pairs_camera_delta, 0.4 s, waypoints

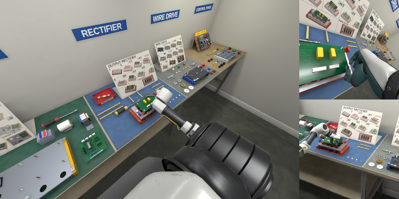R 69 10 816, 1 60 80, -1 -80 60, 7, tips 18 31 106, 18 63 108, 7 43 74, -10 40 66, -22 40 58. Base. Head -40 48. Camera 699, 0 -67 -74

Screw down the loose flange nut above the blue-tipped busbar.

position x=-4 y=-1 z=-1 rotation rx=-0.1 ry=-28.2 rz=-30.5 grip=-1 thumb thumb_x=+0 thumb_y=-1 thumb_z=+0 index index_x=+0 index_y=+0 index_z=+0 middle middle_x=+0 middle_y=+0 middle_z=-1 little little_x=+1 little_y=-1 little_z=+1 | base forward=+0 left=+0 turn_left=+0.0
